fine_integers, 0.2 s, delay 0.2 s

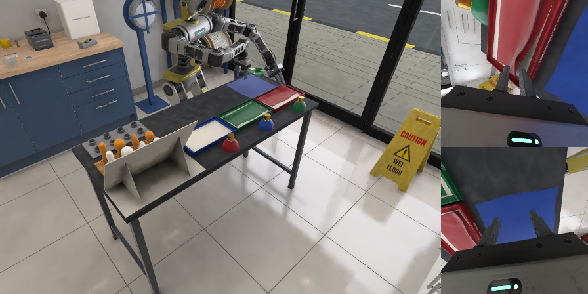R 365 89 112, 0 0 -100, -96 29 0, 63. L 600 241 50, 69 -22 -69, -66 20 -72, 21. Base. Camera 1145 -1499 967, -39 66 -64, 86 51 0
36463,8886,11171,18649,-25275,43,6251,60001,24080,4974,-15042,20334,-8707,2135,0,0,0

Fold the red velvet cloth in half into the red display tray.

36464,8882,11171,18648,-25275,40,6251,60294,23958,4494,-14998,20337,-8644,2135,-1,-3,-2
